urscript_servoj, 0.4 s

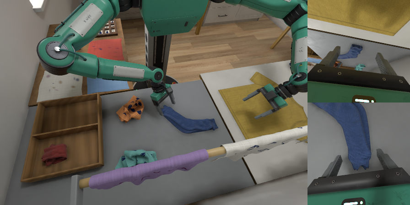R joints 84 40 -123 126 -152 54 -100, 474 -101 43, 44 28 -85, 55 -84 0, 91. L joints 77 59 -93 90 -62 60 -71, 607 284 118, 0 -59 -81, 100 1 -1, 93. Torso joints 651. Base. Camera 826 -283 719, -50 15 -85, 24 97 3
servoj([1.4708, 0.6896, -2.1386, 2.2072, -2.6557, 0.9423, -1.7504]) # right
rq_move(45) # right
servoj([1.3490, 1.0235, -1.6263, 1.5693, -1.0743, 1.0450, -1.2390]) # left
rq_move(40) # left
set_torso([0.651])
set_base([0.000, 0.000, 0.0000])

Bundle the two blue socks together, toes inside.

servoj([1.3928, 0.6832, -2.1212, 2.1600, -2.7106, 0.9340, -1.7572]) # right
servoj([1.3487, 1.0228, -1.6260, 1.5674, -1.0733, 1.0465, -1.2398]) # left
set_torso([0.652])
set_base([0.000, 0.000, -0.0001])
